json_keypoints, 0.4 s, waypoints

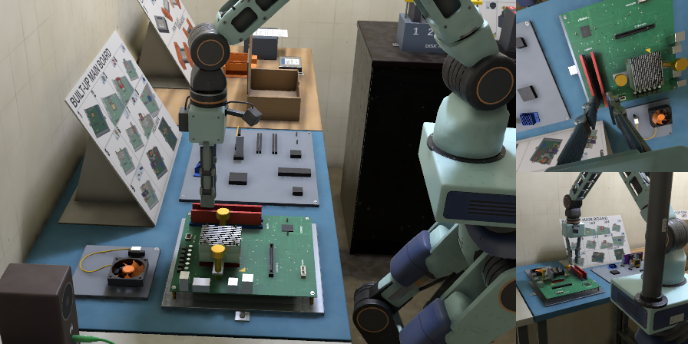R 516 144 94, 0 1 -100, -7 100 1, 22. Base. Camera 344 1208 727, 7 -88 -48, -100 -9 3
{"arm": {"points": [515.4, 143.2, 214.0, 517.4, 123.1, 93.9, 514.5, 164.9, 94.2]}, "base": [0.0, 0.0, 0.000]}

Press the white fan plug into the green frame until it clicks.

{"arm": {"points": [641.8, 228.3, 191.6, 643.7, 208.2, 71.5, 640.8, 249.9, 71.7]}}
